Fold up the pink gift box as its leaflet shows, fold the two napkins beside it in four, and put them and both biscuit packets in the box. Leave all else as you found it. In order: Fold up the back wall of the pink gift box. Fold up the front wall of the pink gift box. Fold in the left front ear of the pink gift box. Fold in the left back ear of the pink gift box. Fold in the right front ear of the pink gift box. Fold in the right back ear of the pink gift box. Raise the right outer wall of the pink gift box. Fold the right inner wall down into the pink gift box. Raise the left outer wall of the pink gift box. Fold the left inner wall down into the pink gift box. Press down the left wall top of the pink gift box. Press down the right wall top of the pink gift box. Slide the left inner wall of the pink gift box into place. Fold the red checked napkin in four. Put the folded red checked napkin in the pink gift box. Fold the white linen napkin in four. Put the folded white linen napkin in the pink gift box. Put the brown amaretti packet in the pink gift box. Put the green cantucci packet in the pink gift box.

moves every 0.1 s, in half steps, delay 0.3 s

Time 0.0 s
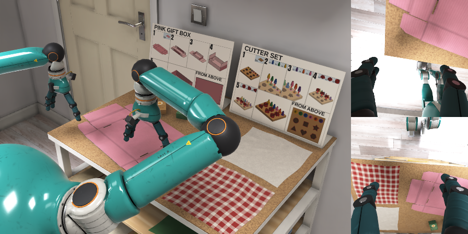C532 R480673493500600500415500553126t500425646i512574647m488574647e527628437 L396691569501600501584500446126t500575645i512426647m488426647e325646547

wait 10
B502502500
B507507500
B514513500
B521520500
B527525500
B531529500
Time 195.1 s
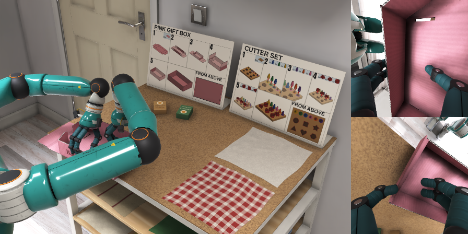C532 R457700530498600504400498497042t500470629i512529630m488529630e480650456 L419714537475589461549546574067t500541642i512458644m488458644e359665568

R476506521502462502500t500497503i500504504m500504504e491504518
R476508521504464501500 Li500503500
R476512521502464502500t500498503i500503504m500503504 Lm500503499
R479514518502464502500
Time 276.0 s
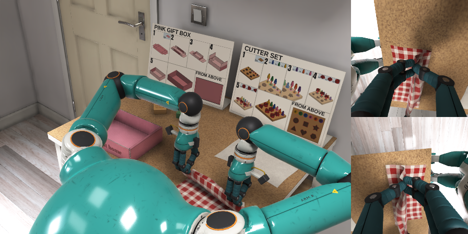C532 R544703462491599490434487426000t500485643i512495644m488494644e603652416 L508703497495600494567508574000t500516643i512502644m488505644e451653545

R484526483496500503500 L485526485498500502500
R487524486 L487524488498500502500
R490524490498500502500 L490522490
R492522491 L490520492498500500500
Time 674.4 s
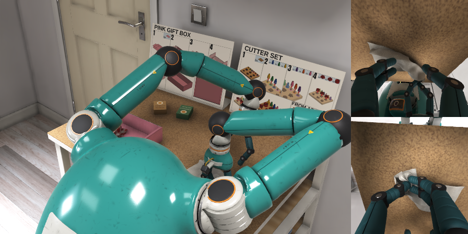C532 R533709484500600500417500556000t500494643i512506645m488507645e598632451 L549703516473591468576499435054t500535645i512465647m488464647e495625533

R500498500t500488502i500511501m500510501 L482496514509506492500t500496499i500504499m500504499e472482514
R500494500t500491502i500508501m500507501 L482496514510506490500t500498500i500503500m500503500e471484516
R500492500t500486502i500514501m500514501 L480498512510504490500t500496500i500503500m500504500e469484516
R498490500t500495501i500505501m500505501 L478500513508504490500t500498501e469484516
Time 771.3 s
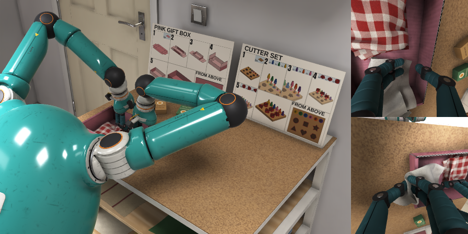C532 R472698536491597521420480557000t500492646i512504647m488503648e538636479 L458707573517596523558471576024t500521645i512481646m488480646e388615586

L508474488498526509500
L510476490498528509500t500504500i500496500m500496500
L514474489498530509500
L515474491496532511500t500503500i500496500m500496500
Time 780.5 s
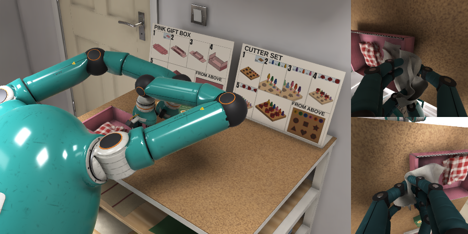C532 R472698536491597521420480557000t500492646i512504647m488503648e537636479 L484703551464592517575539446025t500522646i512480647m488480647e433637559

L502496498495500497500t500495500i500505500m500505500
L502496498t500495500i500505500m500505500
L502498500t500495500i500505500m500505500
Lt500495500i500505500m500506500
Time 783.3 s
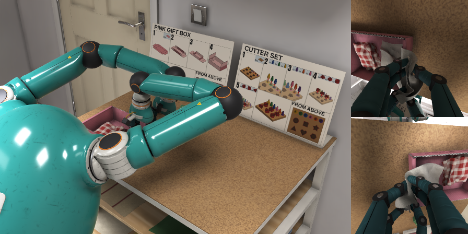C532 R471697537496598518420486558000t500492646i512504647m488503648e535634486 L484700551473596510578528444000t500509647i512494648m488493648e428633566

R486500511495500493500 L486498513492500489500
R484502511495500493500 L484500513491498487500
R484504511496500491500 L482500514491498487500
R482506512494500489500 L481502516491500487500
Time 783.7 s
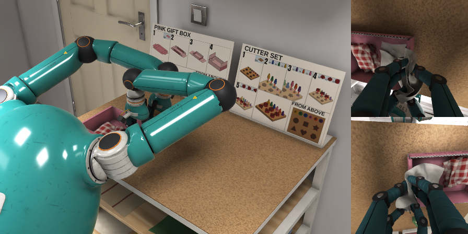C532 R468697539502599514419494558000t500492646i512504647m488503648e531632493 L481699553480598505580520443000t500509647i512494648m488493648e422631572

R482506512494500489500 L481504516491500487500
R484508511494500491500 L481504516491500487500
R486510511494500491500 L482504514491500485500
R486512511495500493500 L484508513491500487500t500481490e457500529
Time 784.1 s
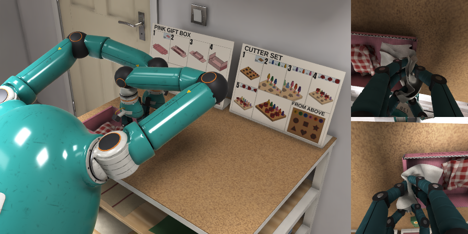C532 R465698541509599510419502558000t500492646i512504647m488503648e526631502 L478699556489599499581508442000t500509647i512494648m488493648e413630580

R486514511495500493500 L484510513492500489500
R487514509496500493500 L486512511492500489500
R487514507496498493500 L487516509494500489500
R489514508497500495500 L487516509494500491500
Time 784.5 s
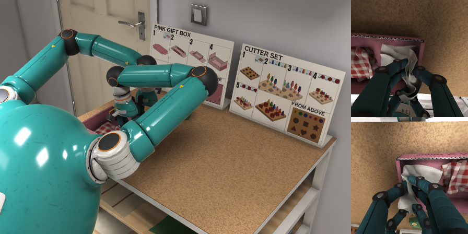C532 R461700544516599505419510558000t500492646i512504647m488503648e520631510 L474700559499600493582497442000t500509647i512494648m488493648e404631587

R491514506497500496500e483498516 L489514508495500493500
R493514505497500496500 L491514506496500493500
R493512505 L493512505497500495500
R493510505 L493512505
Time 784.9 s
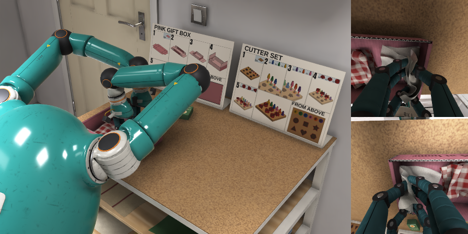C532 R459703546521598502420516557000t500492646i512504647m488503648e515632516 L471703561507599488581487443000t500509647i512494648m488493648e397633592

R495510503500500498500 L495512505498500498500
R496510503 L495510503497500496500
R496508503498500498500 L495508503
R496508503 L496508503500500498500
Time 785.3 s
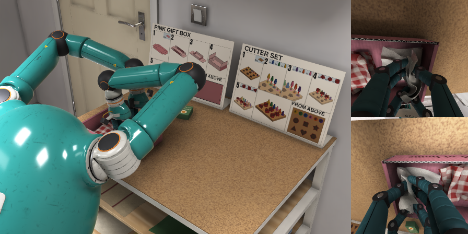C532 R457705547522597501420518557000t500492646i512504647m488503648e512632518 L470706563511598486580483443000t500509647i512494648m488493648e393635594

R496508503 L498508502500500498500
L498506502
hold
hold
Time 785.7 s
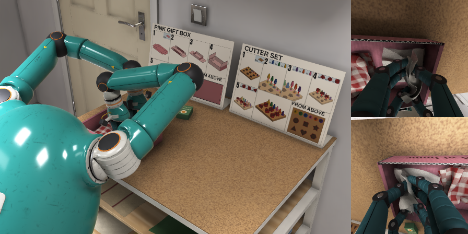C532 R456707547524597500420520557000t500492646i512504647m488503648e510633520 L469708563513598485580481443000t500509647i512494648m488493648e392637596

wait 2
R500502500 L498502500
R498506500500500502500 L496506503502500502500
R496510503501500504500 L493508505503500504500
R496510503503500505500 L491508506503500505500
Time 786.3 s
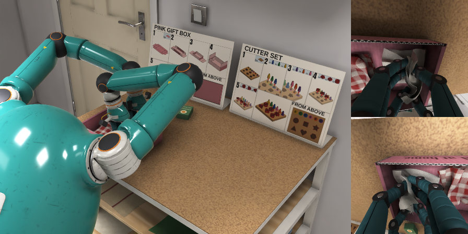C532 R456708547524597500420519557000t500492646i512504647m488503648e510633521 L469709564513598485580480443000t500509647i512494648m488493648e391637596

R495512503504500507500 L489512508503500505500
R495514503504500507500 L491514508505500507500
R495516503504500509500 L489514508506500509500
R495514503506500509500 L489512508506500509500
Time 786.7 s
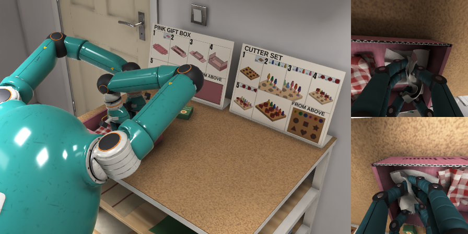C532 R456710548521598501420517557000t500492646i512504647m488503648e511635521 L467710564511598486580483443000t500509647i512494648m488493648e391637596

R495512505506500509500 L491512508505500507500
R496512503506500509500 L493510505507500507500
R498510502505500507500 L495508505505500507500
R498508502503500505500t500519490 L497506505504500507500
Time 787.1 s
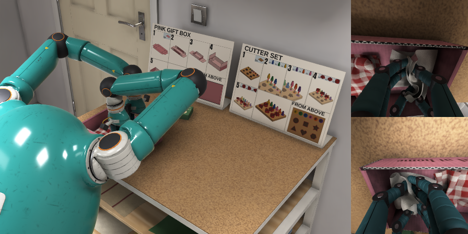C532 R454713549515599504419510558000t500492646i512504647m488503648e513637520 L465713566505599490581490442000t500509647i512494648m488493648e393637596

R495506503503500505500t500513493i500490495m500489494 L497504505505500507500t500486493i500510495m500511495
R493504504505500507500t500506497i500497497m500498497 L495502505505500507500t500494496i500503497m500504497
R495500503506500509500t500494499i500509499m500510499 L495500505505500507500t500505499i500493499m500494499
R495498505506500509500t500499500i500504499m500504499 L495498505505500507500t500500499i500498499m500498499
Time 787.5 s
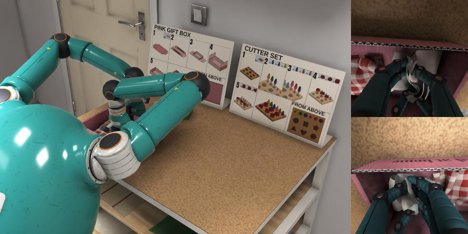C532 R453715550510599508419503558000t500492646i512504647m488503648e516640518 L463715567500600494581497442000t500509647i512494648m488493648e395637595

R495498505505500507500t500489500i500512499m500513499 L495498503506500509500t500509499i500489499m500489499
R495498505505500507500t500495500i500505500m500505500 L493500504506500509500t500504500i500496500m500495500
R493498505506500509500t500490500i500510500m500510500 L493498504506500509500t500509500i500491500m500491500
R493498504506500509500t500496500i500504501m500504501 L495496503505500507500t500504500i500496500m500496500
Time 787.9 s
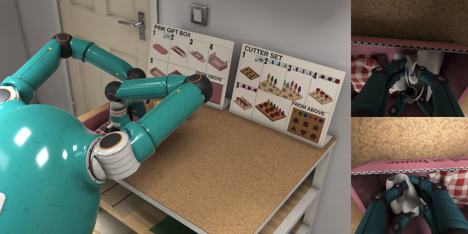C532 R452715551504599512419496558001t500490645i512508646m488508646e518641517 L462715569494600498581504442004t500511646i512490646m488491647e397637593

R495498503505500507500t500492500i500508500m500508500 L495498503505500507500t500507500i500492500m500492500
R495498505507500507500t500496500i500504500m500504500 L495498505508500509500t500503500i500496500m500496500
R495498505508500509500t500494500i500507500m500507500 L495498505508500509500t500506500i500493500m500493500e516488487
R495498503506500509500m500504500 L495498503505500507500i500496500m500496500
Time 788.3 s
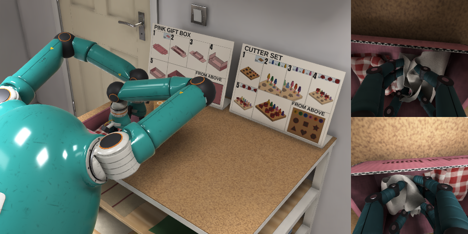C532 R450715552498599516419489558019t500481645i512517646m488517646e520642515 L460715569488599502581511442020t500519645i512483646m488483646e400636592

R495496503505500507500t500494500i500506500m500506500 L495496503505500507500t500506500i500494500m500494500
R495496505505500507500t500496500 L495496505506500509500
R495498503506500509500t500495500i500505500m500506500 L495496503506500509500t500505500i500495500m500495500
R496498503506500509500i500504500 L496498503505500507500t500504500
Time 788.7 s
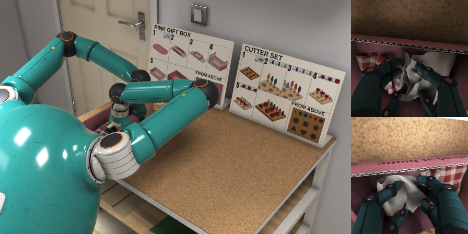C532 R449714553492598521420481557032t500475645i512524646m488524647e522644513 L459714570482598507580519443032t500525645i512476646m488476646e402634590

R496498503 L496498503
hold
Lm500499500
hold
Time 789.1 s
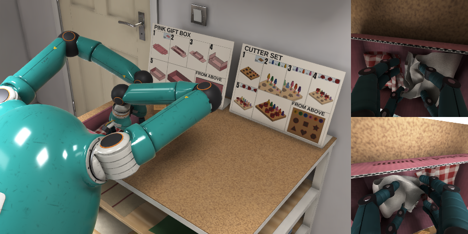C532 R448714554486596525421474556043t500470645i512529646m488529647e524645511 L458713571476596511579526444043t500530646i512471646m488471647e405633588

hold
hold
R498498500500500502500 L498500500500500502500
R496498503503500504500 L496498503503500504500
R497498505503500504500e500496498 L495498503503500505500
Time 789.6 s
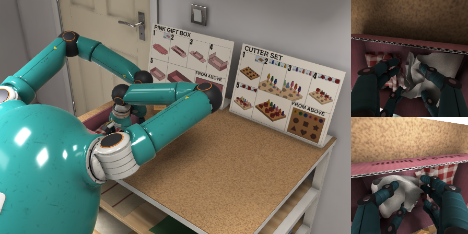C532 R448713554486596525421473556045t500469645i512530646m488531647e524645511 L458713572476596511579526444045t500532646i512470646m488470647e405633588

R495498505503500505500 L495498505503500505500
R493498505505500507500 L493498505505500507500
R491498506506500509500 L491498508506500509500
R491496508508500509500 L491498508508500509500
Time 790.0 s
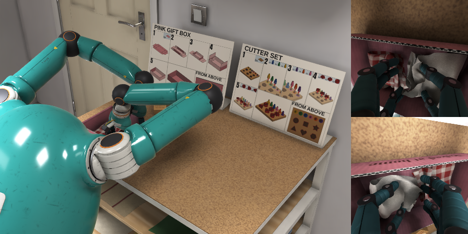C532 R447713555483595527422471555045t500469645i512530646m488531647e525645511 L457713572473595513578529445045t500532646i512470646m488470647e405633587

R491498508508500509500 L491498508508500509500
R491498508506500509500 L489498506506502509500
R490498510506500509500 L489500508506502509500
R490498510 L489500508
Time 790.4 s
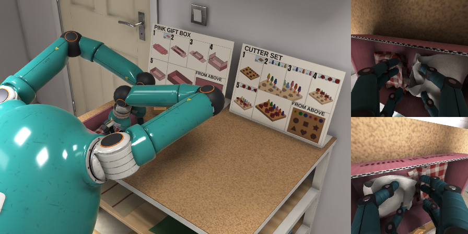C532 R445712556477592531424463554045t500469645i512530646m488531647e526646509 L455713574467593517576537446045t500532646i512470646m488470647e407632586

R489500508 L489500508
R491500508 L491500508
R493500505 L493502505
R495500505 L495502503
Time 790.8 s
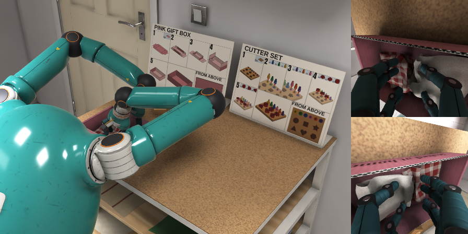C532 R442712558473590534426458552045t500469645i512530646m488531647e527648509 L452712575463590521574542447045t500532646i512470646m488470647e408632585

R495500505 L495500503
hold
hold
hold
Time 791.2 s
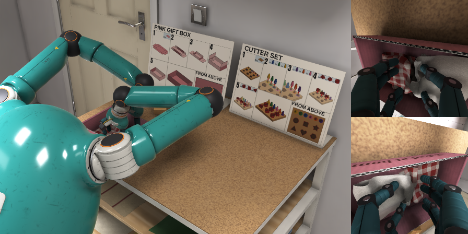C532 R441712559473590534426458553045t500469645i512530646m488531647e525649511 L451712577463591521574542447045t500532646i512470646m488470647e406632586

R500502500
R500504500 L500502500
hold
R500504500 L500504500
R502502498 L502502500
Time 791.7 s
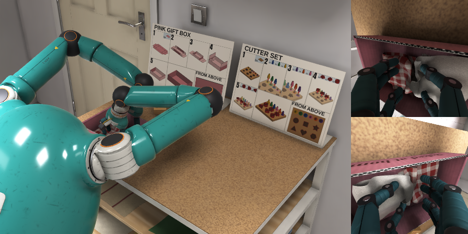C532 R441712560473590534426458552045t500469645i512530646m488531647e525649511 L451712577463591521574542447045t500532646i512470646m488470647e406632586

R502502498
R504500497 L504500497
R505500497 L507500495
R509500494 L509500494
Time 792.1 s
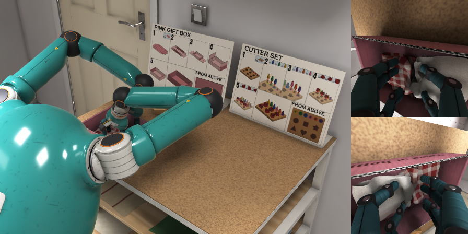C532 R441713559473590534426458552045t500469645i512530646m488531647e525649511 L451713577463591521574542447045t500532646i512470646m488470647e406632586

R509500494 L509500494
R507500495 L507500495
R507500495 L507500495
R507500495 L505500495
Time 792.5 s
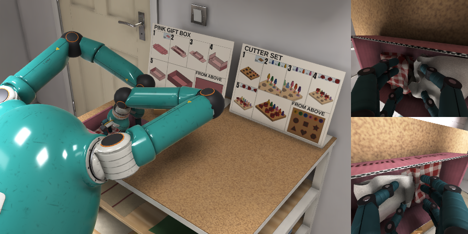C532 R442713558473590534426458552045t500469645i512530646m488531647e526649510 L452713576463591521574542447045t500532646i512470646m488470647e408632586

L505500497
R502500498
hold
hold
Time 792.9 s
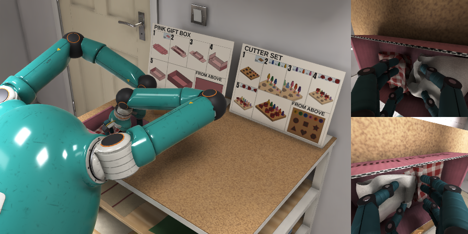C532 R444713557473590534426458552045t500469645i512530646m488531647e528649508 L454713575463591521574542447045t500532646i512470646m488470647e409633585

hold
R500492500 L500494500
R500484500 L502488498
R502478500 L502482498
R504476499t500499500 L502482498
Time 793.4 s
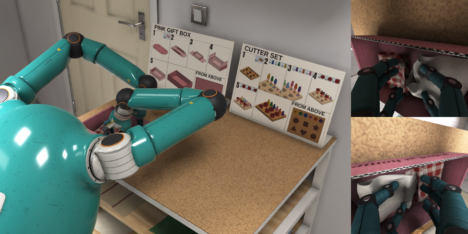C532 R444713557473590534426458552045t500469645i512530646m488531647e528649508 L454713575463591521574542447045t500532646i512470646m488470647e409633585

R504474499e498476492 L502478500
R504472497497500496500t500498500i500502500m500501500 L502476500t500501500i500498500m500499500e497484495
R505468497495500493500 L500472500497500495500
R510466498492500489500t500498500i500503500m500503500 L500468502492500491500t500502500i500497500m500497500
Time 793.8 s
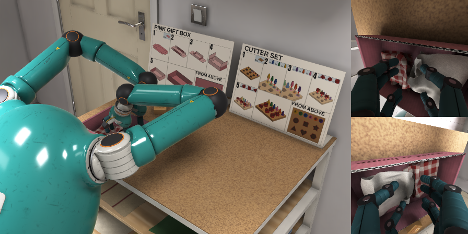C532 R444708557473590534426458552045t500468645i512530646m488531647e528647507 L454709574463591521574542447045t500532646i512470646m488470647e409631584

R514466497489500488500 L499468506489500488500t500502500m500498500
R518464496491500487500t500497500i500503500m500503500 L500466508491498487500t500503500i500497500m500497500
R522464496491500487500 L500466510491498487500
R525464495491500487500t500497500i500502500m500503500 L500466512489500488500t500503500i500497500m500497500
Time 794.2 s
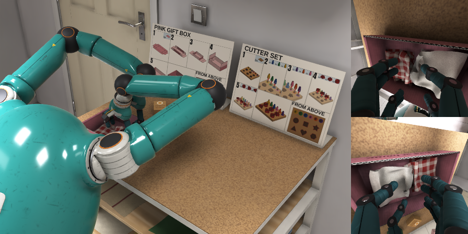C532 R446701556478593530424465554049t500467645i512532646m488532647e526640506 L454703574467593517575537446048t500533645i512468646m488468647e406628585

R527468495492500489500i500502500m500502500 L499468515489500488500
R530470496492500489500t500498500i500502500m500502500 L499470515491500487500t500502500i500498500m500497500
R530474496492500489500 L499474515494500489500m500498500
R527478495492500489500t500498500i500502500m500502500 L499476515494500489500t500502500i500498500m500498500
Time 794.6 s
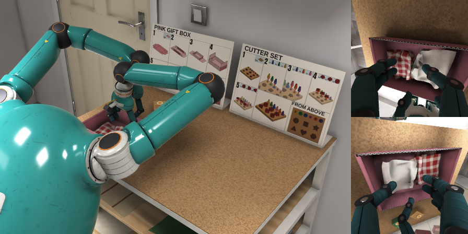C532 R452693555487596524421475556054t500464645i512535646m488535647e525634505 L455695577476597510579525444054t500536645i512465646m488465646e398625588

R525482495494500491500 L499480515494500491500
R522484498495500493500i500502500m500502500 L498482513495500493500t500502500
R520488498495500495500 L498484513495500495500m500499500
R518490496497502495500 L498488511495500495500
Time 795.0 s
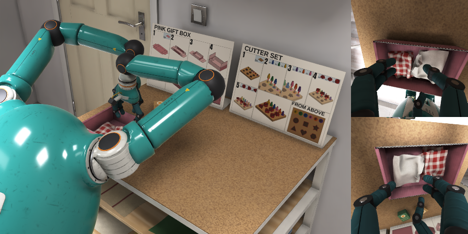C532 R458688554494598518419485557058t500462645i512537646m488536647e525630503 L454690580485599505581515443058t500538645i512463646m488463646e391624591

R512494498 L499494504
R504498499500500498500
hold
hold
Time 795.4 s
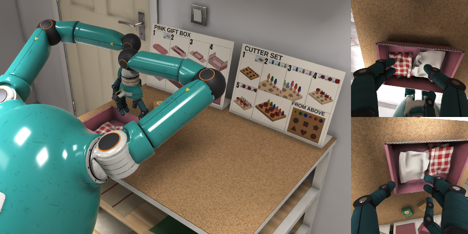C532 R462685553499599516419490558059t500461645i512538646m488538647e525629502 L454687582489599502581510442059t500539645i512463646m488463646e387624592

R511500506500498500500t500499500 L506500509502496500500i500499500m500499500
R525500513500496498500t500498500i500501500m500501500 L511500516502492498500t500501500i500498500m500498500
R532502516500496498500 L515502522502488498500e505496495
R532502518502494498500t500498500i500502500m500502500e508502488 L515502524504488497500t500502500i500498500m500498500e507496495
R536502519501494496500 L517502525505486497500
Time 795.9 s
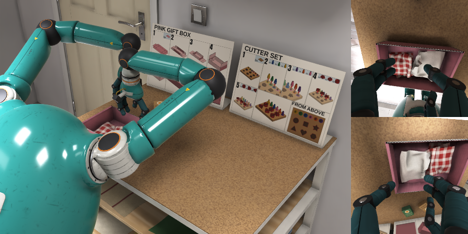C532 R463685554499599516419490557060t500461645i512538646m488538647e525629501 L455686583489599502582510443060t500539645i512463646m488462646e387624592

R544500524501494496500t500498500i500502500m500502500 L520502529505484497500t500502500i500498500m500498500
R548504527502492498500m500502500 L523506534503482495500t500502500
R553502530501490496500t500498500i500502500m500503500 L524506536505482495500t500503500i500497500m500497500
R558502533501490496500m500502500 L526508540507480495500t500502500m500498500
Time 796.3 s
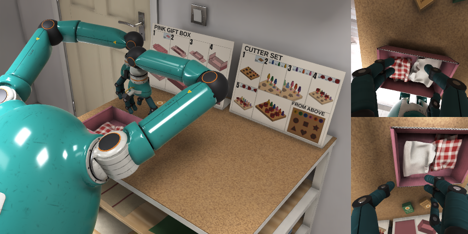C532 R470685558500599516416491554063t500459645i512539646m488539647e527630499 L458687588491600503587509451063t500540645i512461646m488460646e388624591

R560504537503490495500t500498500i500503500m500503500 L529508541507478495500t500503500i500497500m500497500
R563506538503490495500t500498500m500502500 L531510543505476495500t500502500
R563506538503490493500t500497500i500503500m500502500e502504500 L531512545505476495500t500502500i500497500m500498500
R561506539501490494500t500498500 L531516543507478495500
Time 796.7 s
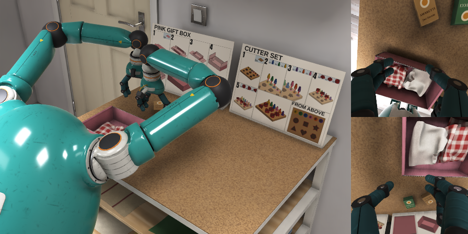C532 R482686564502599517412493548067t500457645i512541646m488541647e529633498 L463688596494600506593508464068t500543645i512458646m488458646e392626591

R559506539501490496500t500498500i500502500m500502500 L531518541507480495500t500502500m500498500
R556512538501490496500 L528524539505482495500
R554512536503492495500t500498500i500502500m500502500 L528528537505484495500t500502500i500498500m500498500
R545510532503492495500 L527530531505486495500
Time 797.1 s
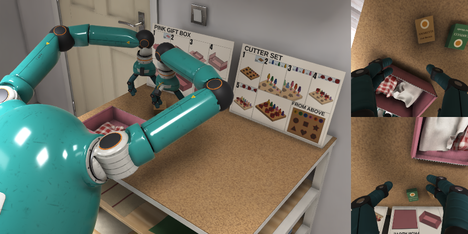C532 R495687573504598518409496541072t500455645i512544646m488543647e530635498 L470691605496600509598505482072t500545645i512456646m488456646e398629590

R540508529503492495500m500502500 L524530526504486497500
R536508526501494496500 L519528525504488497500t500501500m500499500
R533510522502496498500t500499500i500501500 L516526521504490497500t500501500
R528508519502496498500 L516522519504492497500m500499500
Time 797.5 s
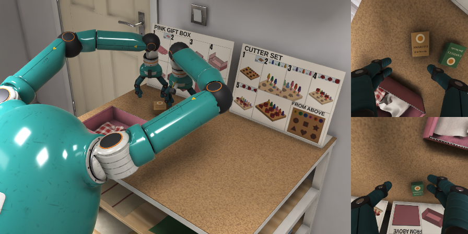C532 R507689581505598519406498535075t500453645i512545646m488545647e530639500 L476696613498599511600502494076t500547645i512454646m488455646e404635589

R522506516502496498500 L515520515504492497500
R512504510 L508512509
L503504504
hold
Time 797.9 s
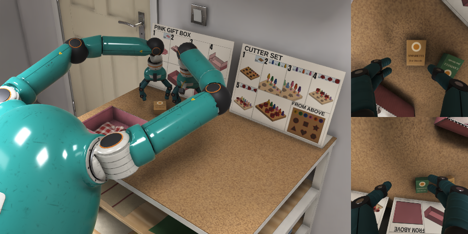C532 R514691586506598521405500531077t500452645i512546646m488546647e530641502 L480702618499599513600501502077t500548645i512454646m488454646e409640587

hold
L503506504
L504512507
L506520511
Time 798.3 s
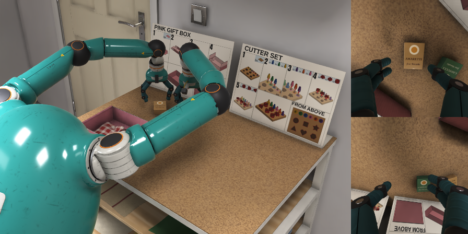C532 R515692587507598521405500530077t500452645i512546646m488546647e529642503 L481704619499599514600500505077t500548645i512454646m488454646e411641587

L507524515t500499500i500501500m500501500
L507528513502498500500
L506530511t500497500i500503500m500503500
L504530507t500497500
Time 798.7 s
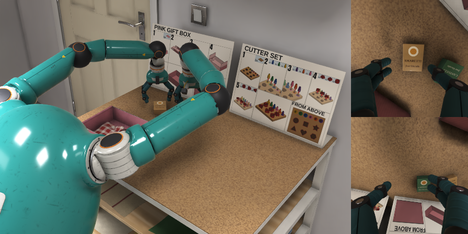C532 R515692587507598521405500530077t500452645i512546646m488546647e529642503 L482706621499599514600500505077t500548645i512454646m488454646e412644586

L501528506i500503500m500503500
L501524504t500498500i500503500m500503500
L501518504t500495500i500506500m500505500
L500510502t500498500i500502500m500501500
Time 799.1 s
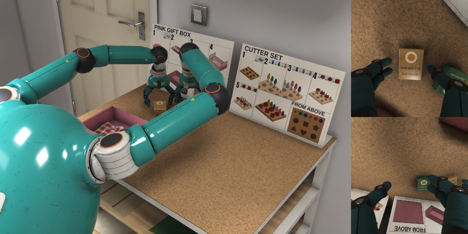C532 R515692587507598521405500530077t500452645i512546646m488546647e529642503 L483712623499599515600500506073t500546645i512456646m488456646e415649586

Li500499500
Lt500501500
Lt500496500i500505500m500504500
Lt500488500i500512500m500512500
